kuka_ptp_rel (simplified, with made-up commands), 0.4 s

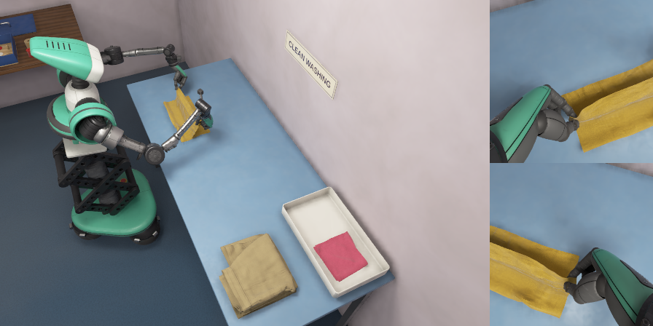R joints 57 26 -23 82 56 -105 39, 558 -165 890, -50 40 -77, 84 1 -55, 0, tips 16 41 123, 17 52 125, 6 45 63, -10 43 56, -22 42 51. L joints 74 45 -58 84 83 -85 48, 552 165 889, -50 -41 -77, -84 -1 55, 0, tips 15 -39 124, 17 -53 124, 7 -45 63, -10 -43 56, -22 -42 51. Torso joints 206. Base. Camera 150 -1564 2320, 28 57 -77, 91 -42 2

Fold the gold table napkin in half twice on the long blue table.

R: PTP_REL {A1 2.37, A2 -1.81, A3 -1.39, A4 -6.39, A5 -0.55, A6 0.33, A7 -1.44}
L: PTP_REL {A1 0.79, A2 -3.52, A3 -0.69, A4 -6.75, A5 0.21, A6 -1.02, A7 -2.71}
